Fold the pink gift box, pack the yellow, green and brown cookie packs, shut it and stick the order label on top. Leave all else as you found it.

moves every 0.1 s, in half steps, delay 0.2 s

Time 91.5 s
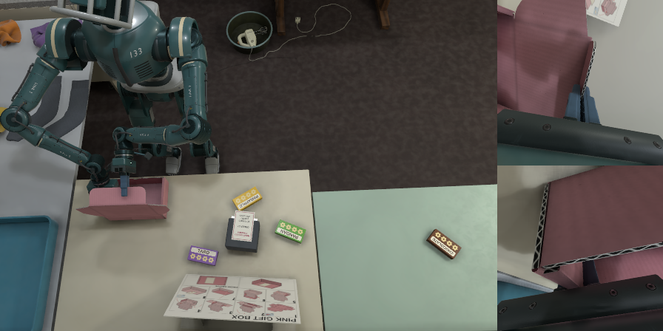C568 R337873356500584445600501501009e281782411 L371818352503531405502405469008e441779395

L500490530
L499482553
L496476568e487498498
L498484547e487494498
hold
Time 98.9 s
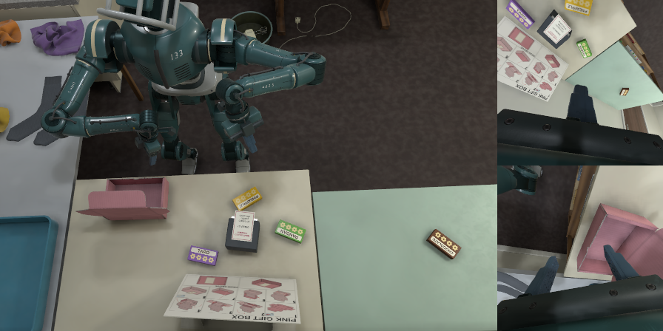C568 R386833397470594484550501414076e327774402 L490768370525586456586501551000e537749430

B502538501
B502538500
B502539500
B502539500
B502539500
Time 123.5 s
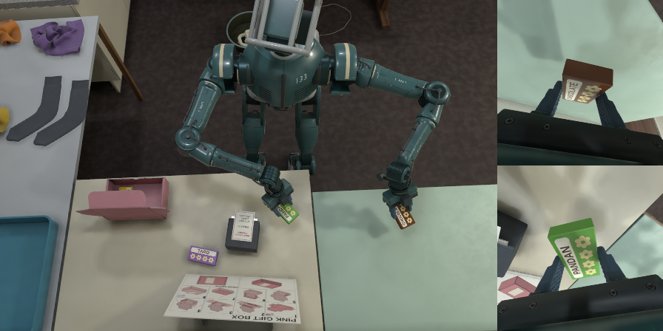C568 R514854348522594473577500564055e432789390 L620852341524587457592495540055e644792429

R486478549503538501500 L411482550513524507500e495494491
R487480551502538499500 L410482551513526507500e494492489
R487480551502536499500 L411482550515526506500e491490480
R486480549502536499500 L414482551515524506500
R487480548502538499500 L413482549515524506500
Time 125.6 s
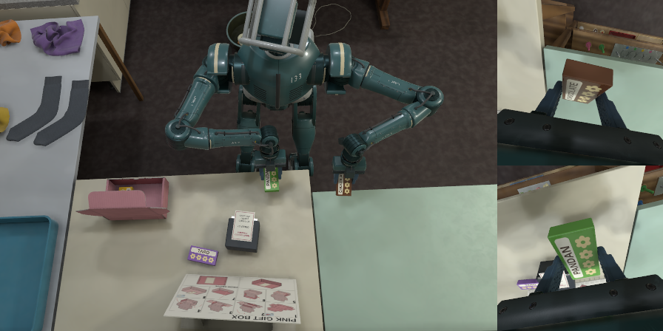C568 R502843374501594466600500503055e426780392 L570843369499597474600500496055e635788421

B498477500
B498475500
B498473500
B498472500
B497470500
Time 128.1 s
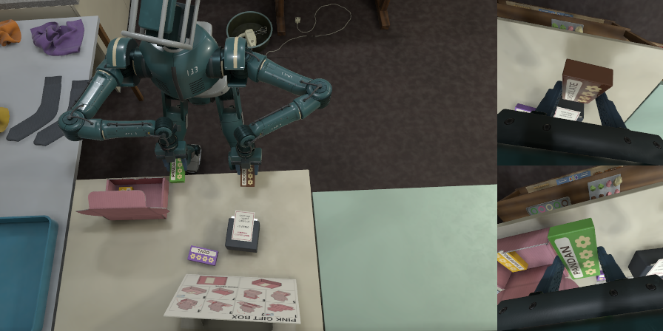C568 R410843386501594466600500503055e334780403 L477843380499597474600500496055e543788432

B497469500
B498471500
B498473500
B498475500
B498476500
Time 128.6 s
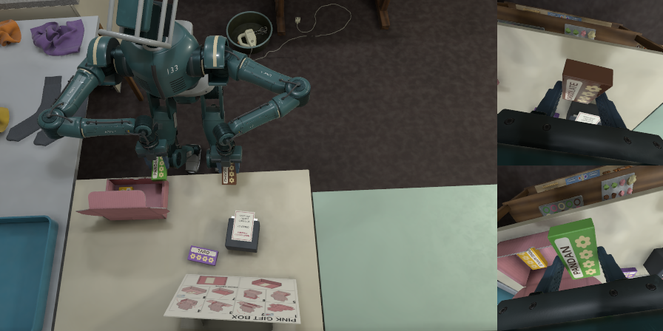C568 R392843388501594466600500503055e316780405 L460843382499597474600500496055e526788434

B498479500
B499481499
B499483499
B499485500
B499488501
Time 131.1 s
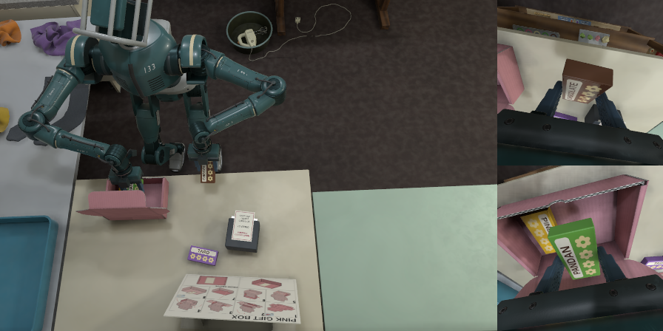C568 R369851364501594466600500503055e297785406 L440843384499597474600500496055e506788436

R495524496
R494546494
R495558496
R499560498
R500558500
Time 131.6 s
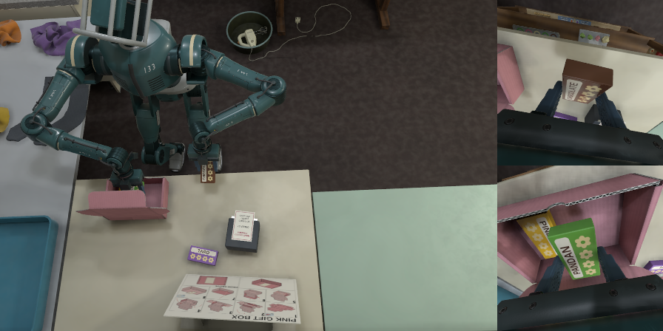C568 R368857363501594466600500503055e297788406 L440843384499597474600500496055e506788436

R500554500e506524499
R496540500
R491522500
R482510501
R473502501
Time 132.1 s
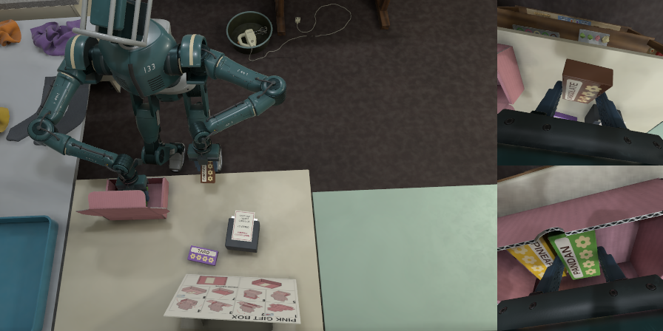C568 R368871363501594466600500503055e299796406 L440843384499597474600500496055e506788436

R470498498
R472496499
R484502500
R497506499500500500507
R503506501
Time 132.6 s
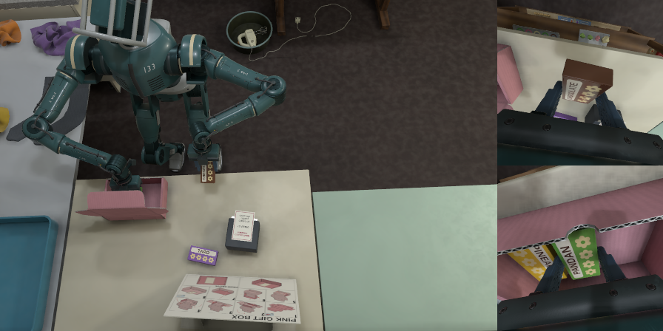C568 R361871363501594465600500503055e293796408 L440843384499597474600500496055e506788436

hold
hold
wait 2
R501470502 L459502488496498500500
R499438507 L418504474493496499500
R499416514 L401504469493496499500
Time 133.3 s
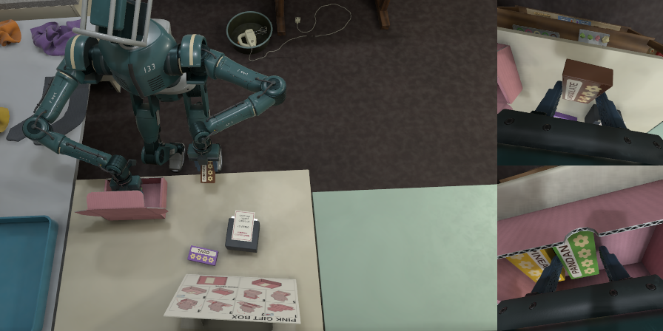C568 R361872363501594466600500503062e293797408 L440843384499597474600500496055e506788436

R493410524e482442510 L402504471491496500500
R465434533503502501500 L403502473491496500500e420494425
R434466538504504500500 L402502471490498499500
R418482538504504500500 L402502471490498499500
R416482539504504500500 L402504471491496500500
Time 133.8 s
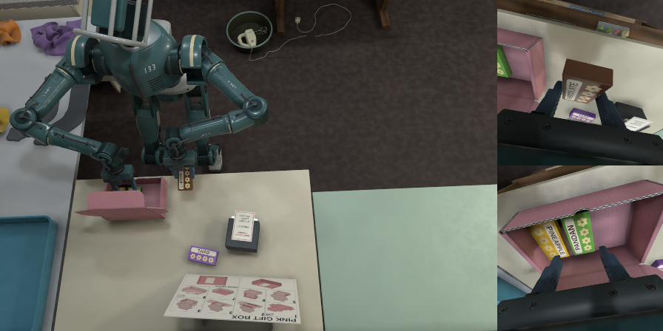C568 R358853368500594466600500502062e287785411 L415844377500595467600500500055e488788414

R418482542504504500500e430486561 L404504470491496500500
R417482540505504502500 L404504470491498500500
R419482539505502502500 L405504472491498500500
R419484539504502500500 L412504473491496500500e411504478
R417482540504504500500 L446500484e447498490
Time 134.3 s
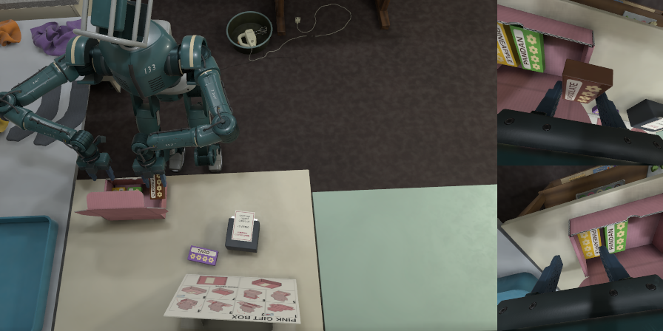C568 R335847379500595470600500498062e267783427 L388845369502592460600499503055e462789400

R423484538505504502500 L482500496e480496497
R456490524
R488496507
hold
L502500499
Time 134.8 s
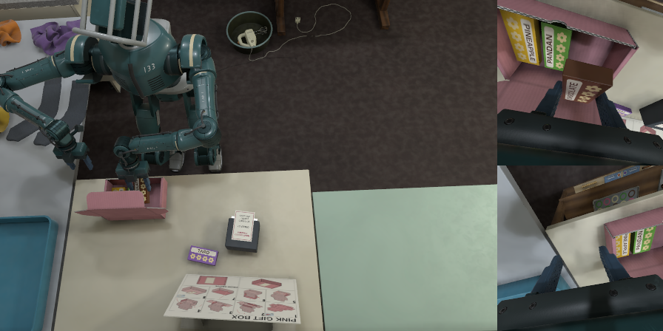C568 R316843389499596474600500496062e254783447 L375845366503590457600499505055e449789397

hold
hold
L507528492
L513558486500502500500
L512570489
L506570494498502501500
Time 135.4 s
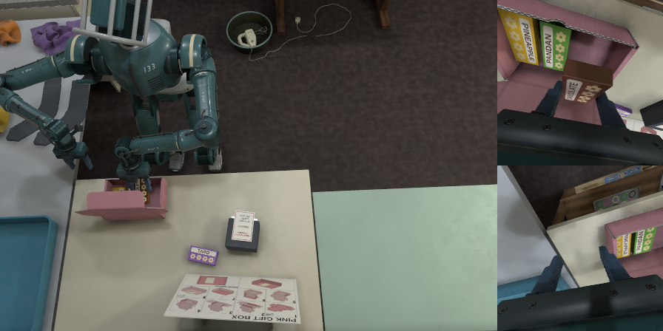C568 R316843389499597474600500496062e254783446 L375846365502590457600500505055e449790397

L502570499498502501500
L500568500500502500500e492532502
L500550500e494518501
L500528500500502500507
L500512500
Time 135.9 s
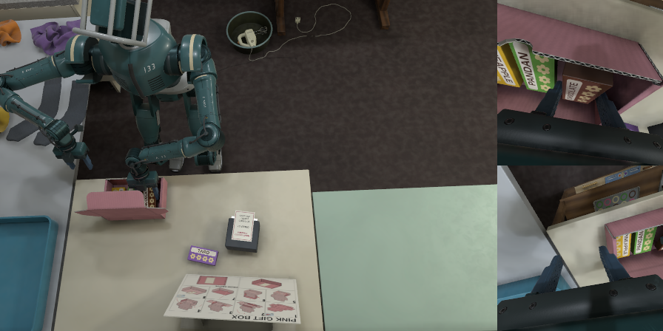C568 R316843389499597474600500496062e254783446 L378867363501590456600500503055e450801398

L500504500
hold
hold
hold
R498482496498486496474 L499470503
R499462494496470493500 L499438507
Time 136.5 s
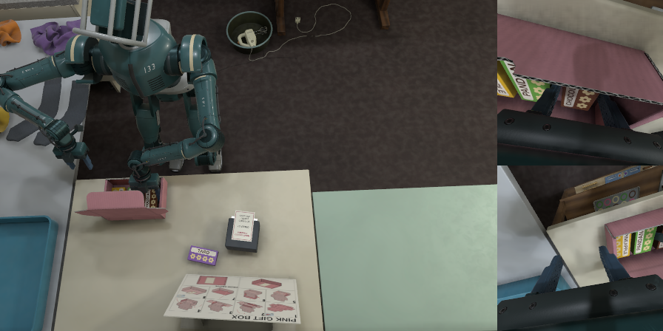C568 R316843389499597474600500496062e254783446 L378871363501590456600500502062e449802398

R500454491494466494500 L500414516
R500458488494466494500 L500404521500500500474e508446498
R503462480493466492500 L500398513500510500500
R503466471494464494500 L500396504499522503500
R503474464494464494500 L501398497500528504500
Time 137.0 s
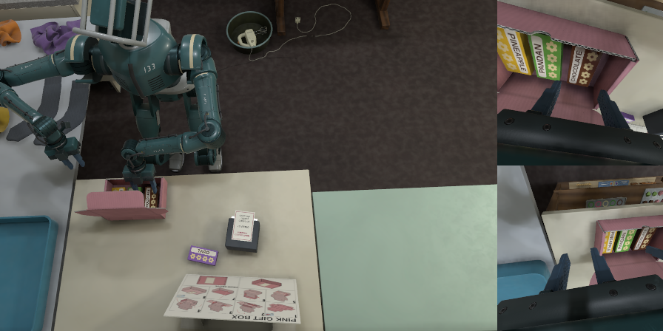C568 R316834387510595472598495520036e252783452 L377854366501590456600500502062e452793398

R504480461496466493500 L502398495499530503500
R503486460496466493500 L501398497499530503500e526450513
R504488457494466494500 L501396497499528503500
R506492456494466494500 L501396497500528504500
R505494454494464494500 L501396497500528504500
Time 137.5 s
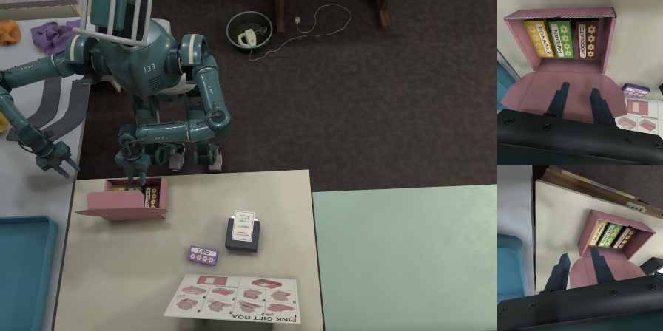C568 R317827376528593475583490554036e253782449 L378822366486589457596503474036e460780400

R503494455493464492500 L501396497499528503500
R504494457493466492500 L501396497499528503500
R504496457494466494500 L501396497499528503500e502462512
R503496455494466494500 L503398496497530504500e498462513
R503496455494466494500e531498456 L509398491497530504500e497468511
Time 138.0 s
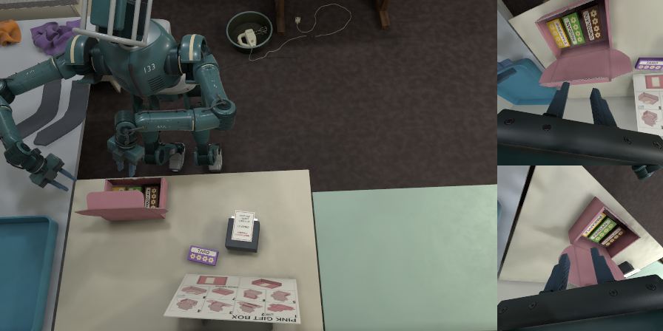C568 R318825365541589481562487577036e257784441 L378796366473588462587506451036e463770404

R503496455494466494500 L522408481499528503500
R505494454494466494500 L543428463499528503500
R506496456494464494500 L562454446499528503500
R506496456494464494500 L575480437499528503500
R503496455494466494500 L577502436497530504500
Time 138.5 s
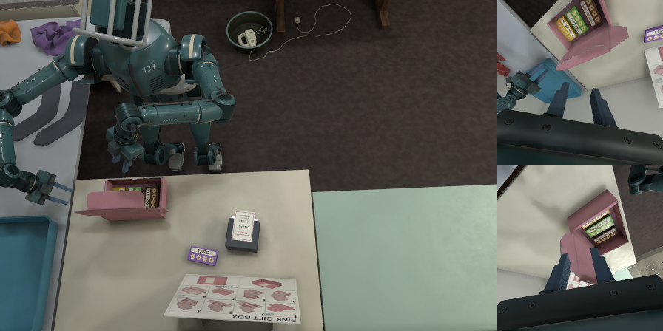C568 R319824352552585495529488595036e266784428 L385769360459587471568507427036e463762406

R503494455494468494500 L569530442497528504500
R503492460494470494500 L557556451499528503500
R503494476496480497500 L539580467499528503500e522546495
R500498491 L518596483499528503500e527554499
L508602493497528504500
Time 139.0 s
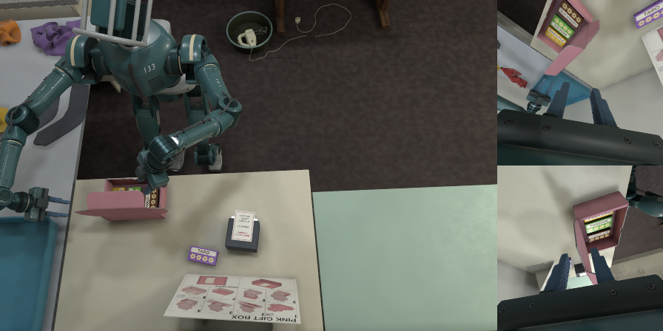C568 R321822341558581508498491600036e285785412 L404776344450585483545509411036e467770405

L504604498497530504500
L504606498499530503500
R500500500500500500500 L504604498499528503500
L502602499499528503500
L502598499499528503500e496544500
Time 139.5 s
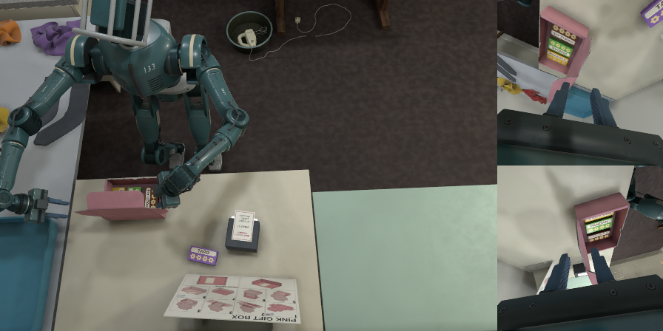C568 R321822340557582508497492600036e288785411 L406805343444583497519509402036e472786404

L502564499498518501500
hold
hold
hold
L500500500
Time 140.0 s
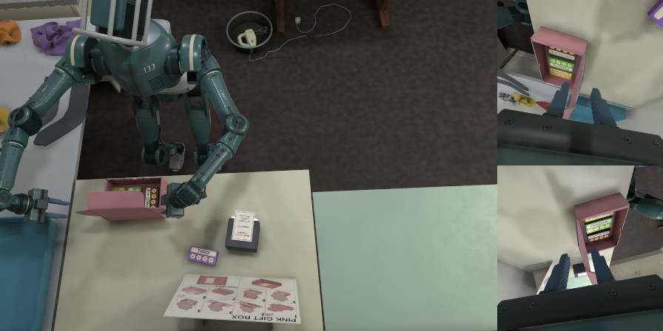C568 R321822340557582508497492600036e288785411 L406821342443582505502508400036e472796404

hold
R508512502 L490512499
R528536505 L473536496500502500500
R538552507500502500464 L461552496500502500464
R534550504 L463550499
R524534503e496512500 L476534502
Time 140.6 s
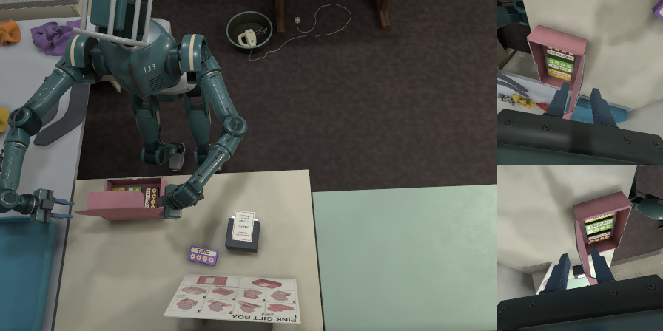C568 R325827341557582508497492600036e286787411 L402826342443582505502508400036e470797404

R513514502e498502501 L489516501
R502502504500508500500e487500509 L496502502500494500500
R499500507501522502500e464498522 L499500507502478499500
R500498509501532502500 L500500509501466497500
R501498511499536503500 L500500512501464497500
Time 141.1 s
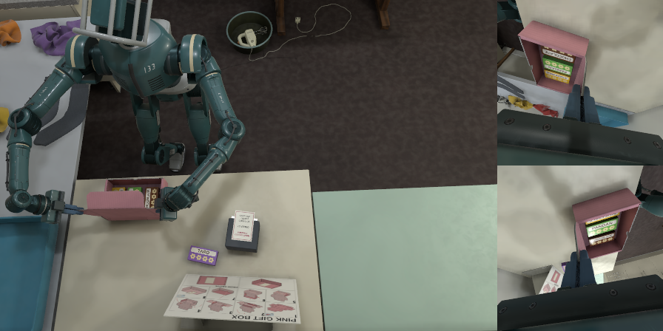C568 R329833342557582505503492600003e284790413 L398832342443582503506508401003e468801403

R501498511499538503500 L497500511501464497500e531492515
R501498511499536503500 L497500511501462497500
R503498510501536502500 L497500511501462497500
R506498511501538502500 L496500509501464497500
R506496511501538502500e478480523 L494500510503464496500
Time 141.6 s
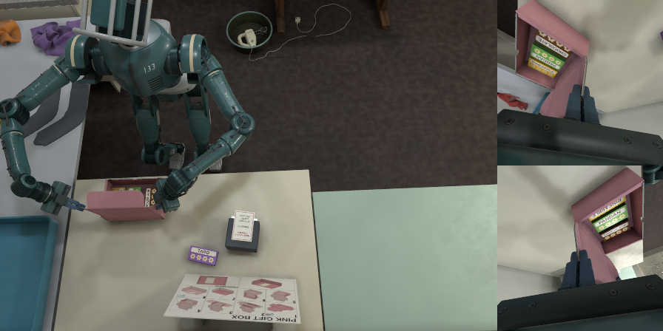C568 R329833345554583488533493594002e271789422 L397832345446583485537507407002e477801407

R507496510501536502500e484480518 L493500508503462496500
R508496507501536502500e488482516 L493500508500462496500
R509498509501536502500e492480511 L493500508500464496500
R509498509501536502500 L491500509502464495500
R511498508501538502500 L490500507502464495500
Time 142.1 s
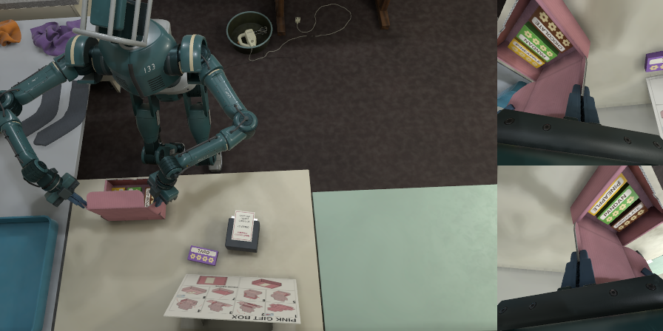C568 R331833348543585469567494574002e266785428 L395832348458584466570506429002e480799409

R511498508501536502500 L489500506500464496500
R513498507501536502500 L489500506500464496500
R512498505501536502500 L489500506501464497500
R512500505501536502500 L489500504501464497500
R512500505503536501500e519480485 L488500502502464495500
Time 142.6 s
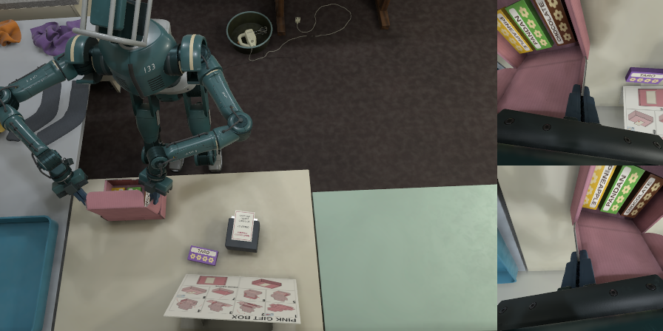C568 R333832349526586455589497546002e266780429 L393832349475585454590504457002e475796406

R514500504503536501500 L488500502500464496500e457484480
R514500504501536502500 L488500502500464496500
R513500502501536502500 L488500502500464496500
R514500501503536501500 L487500500500464496500
R513500500503536501500 L487500500500464496500
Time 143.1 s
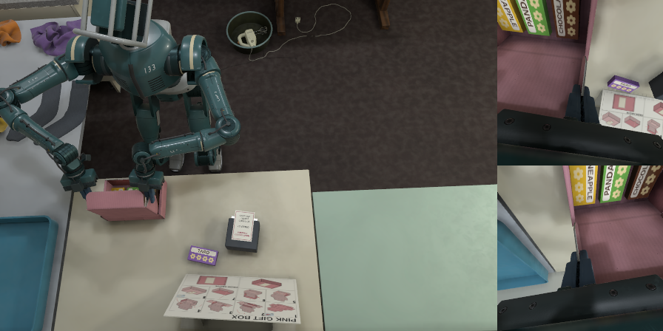C568 R336832350506586449599500512002e271775424 L390832350495586450600501492002e466794401

R510498501503524501528 L491498500498476496528
R504496503502502499500 L496496502499498498500
R498486508501486497500 L502486508500516500500
R493470520501476497500e470488528 L506468519501524502500
R488452529501472497540 L511452528501528502540
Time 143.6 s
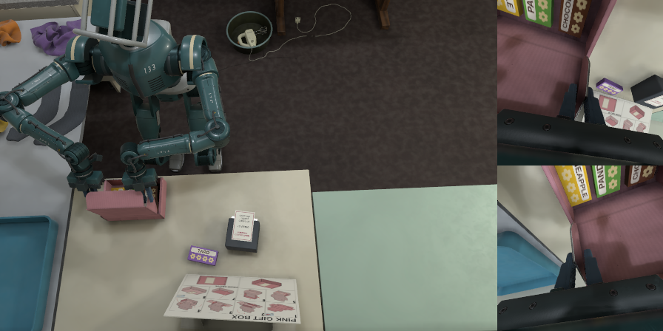C568 R338832351496586449600501494020e278773420 L388831351506586450599499510018e457793399

R481440536499468498500 L516440534499532503534
R476448527504476495500 L522448527503524505500
R473470505513500491500 L524470507513500511500
R473490488521518489500 L527490492521480514500
R474498485523524488500 L526496486523474513500
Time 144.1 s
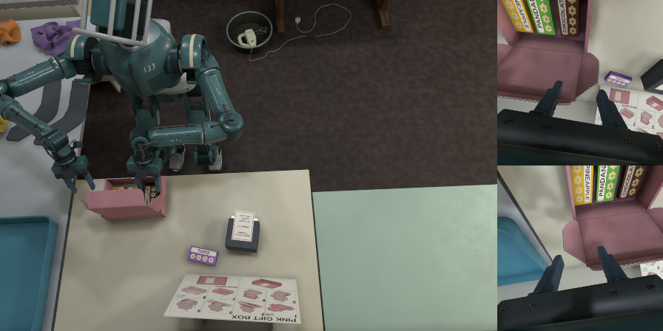C568 R333819358511587452599496516062e267771430 L393818358491587451599503488062e468789402

R474496485522526486500 L526496486521474514500
R474496485520526487500 L526496486519476515500
R476498481521524489500 L524496482519474515500
R482500476523524488500 L520500478521474514500
R487502473522526486500 L513502474521476514500
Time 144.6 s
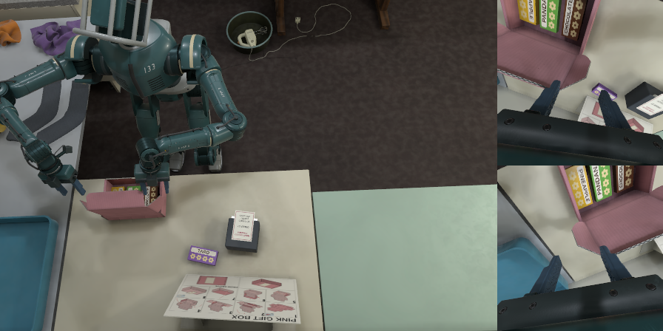C568 R326817354513594468598483491065e268771429 L400817354488594468598517513065e471790403

R491504471520526487500e527498474 L507504471518476513500
R497506470521524489500 L503506471518474513500
R503508471521524489500 L498508471521474514500
R504510470520524487500 L500508470521476514500
R503510471520524487500 L497508470519476515500
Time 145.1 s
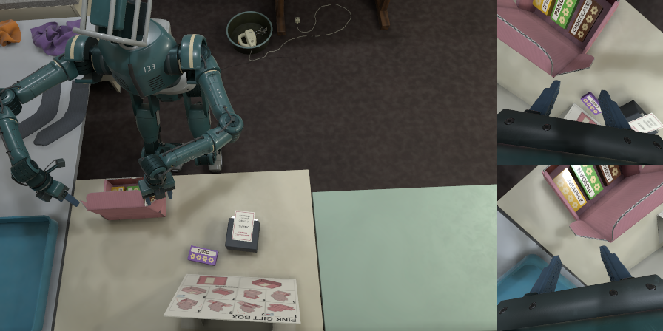C568 R324818346519597484590476464065e275772422 L403818346481597483589524540065e467790402

R503508476517520489500 L497506477515480510500
R502504487509510495500 L499504489507490505500
L499500498
hold
hold
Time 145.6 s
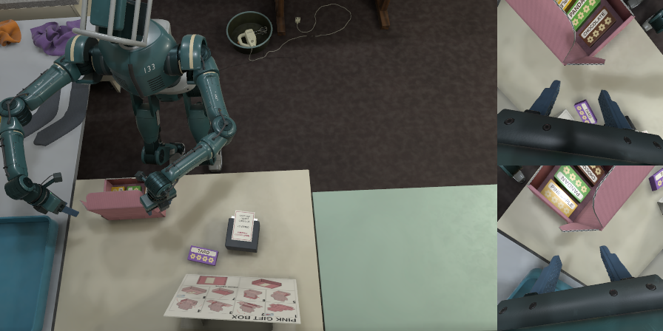C568 R325820340526596494581475446065e284774414 L402819341474596494578525557065e461791400

R512524500500498500500 L490524507500496500500e508506502
R525546505500496500500 L481546515500494500500
R533546507 L473546513500496500500
R536530508 L465530507
R543514508 L455514506
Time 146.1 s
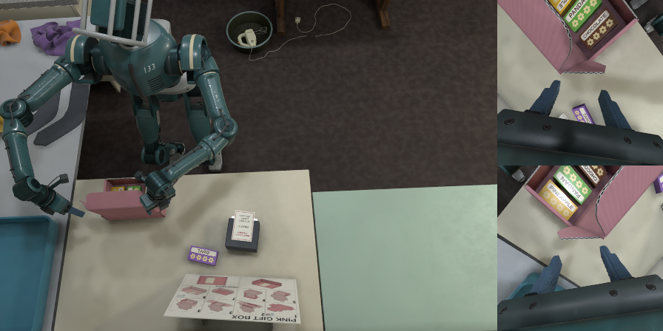C568 R328826341526596495582475448065e284777414 L399826343475596493577525559065e462793400

R549504507e517492493 L450504504
R555500509e520488491 L446500502
R551498511 L448500505
R532500521 L466500516
R513502532499500498500 L484502529498500501500
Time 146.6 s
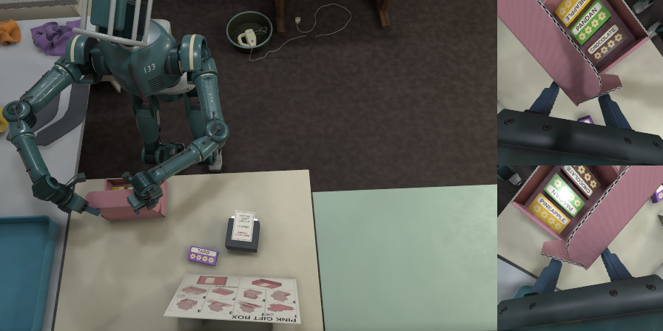C568 R341829343526597495582475448065e288777412 L387829344475597493577524559065e455795398

R503504535492502498500 L494504535491498500500
R500506534486502499500 L497508536485496501500
R498510533478506498500 L499512535479494500500
R497512531473508496500 L499516532474492498500
R498514530471508497500e452492542 L499518532470492500500
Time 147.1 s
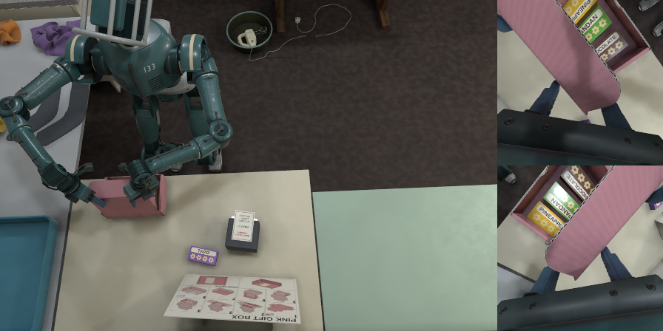C568 R343830351526596489581472449065e281776416 L383829351475596486576528559065e458797399

R498518530474508498500 L499520532471492502500
R500518530480508497500 L500520530478492501500e524510510
R499520528486506496497 L499520528487494500500e515508508
R500520525492502498509 L498520526494498501500e510510506
R500522525 L497522524498500501500e509508504
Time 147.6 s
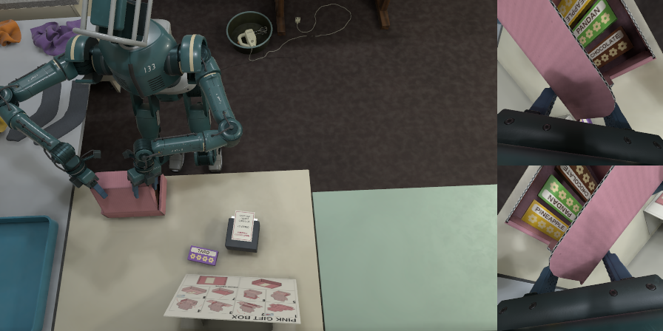C568 R342834359525590463577458451065e270775426 L384834360478590461572542556065e466801402

R501524522 L498522522e506508503
R500524521 L498522522e505514504
R499526519 L500524521500500500497
R497528520 L502528520500500500509
R495526516 L504530516
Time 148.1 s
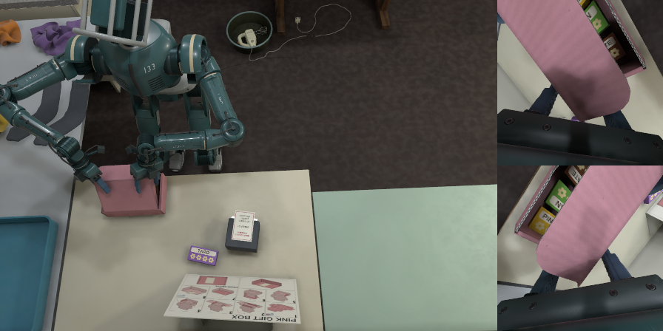C568 R342840365526588460576456452064e266777429 L383839366478588458571544555065e468803404

R493526513 L506530515
R492526511 L507530512
R493524508 L507528510
R498516505 L506520506
R501506502
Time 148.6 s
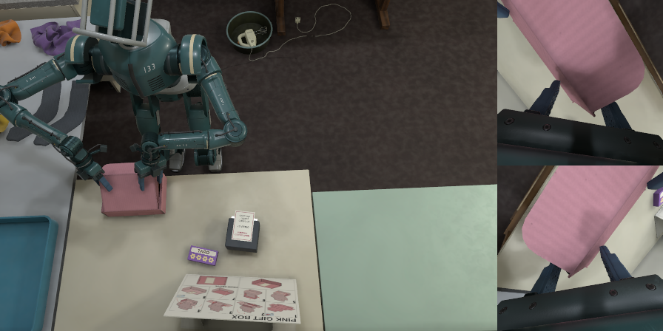C568 R340848370526588460576456452064e264781431 L384847371477587457571545554065e470808405

hold
hold
R491476509500500500540
R484454516500498500500
R492452507497486499500
R510458490494472497500
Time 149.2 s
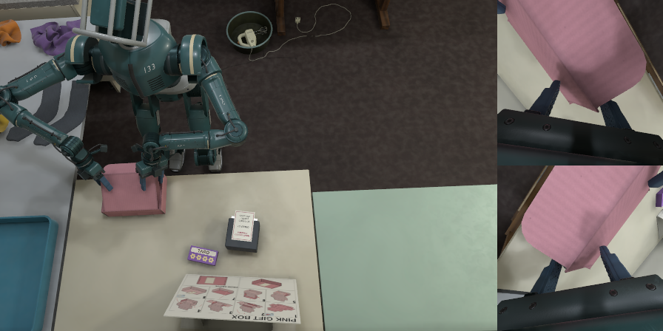C568 R340848371526588460576456452066e263781432 L385849371478588457571545555065e471809406

R520460482494466497500e501486502
R522460481494464497500
R523464480492464498500
R527468478492464498500
R531476474494464497500
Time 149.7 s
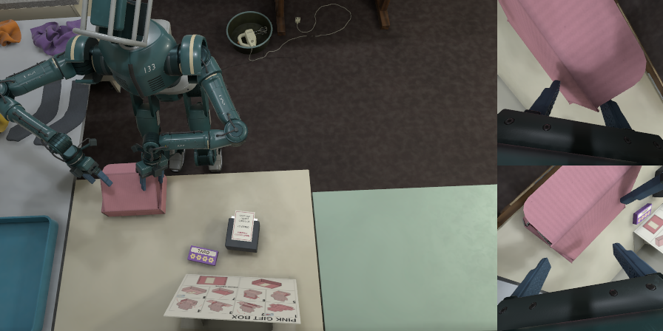C568 R342835369538585464584452474104e261778435 L385849371478588457571545555065e471809406

R535486472494464497500
R537494471492464498500
R537500471492464498500
R536508469492464498500
R534516470494464497500
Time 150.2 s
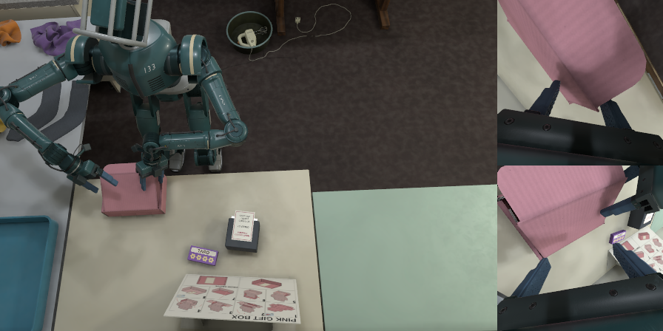C568 R350830363550582473586449504104e267780428 L385849371478588457571544555065e471809406

R531524474494464497500
R529532478491464496500
R523538480491466496500e533532473
R520540482492466498500e538532473
R518542483492464498500e540532474
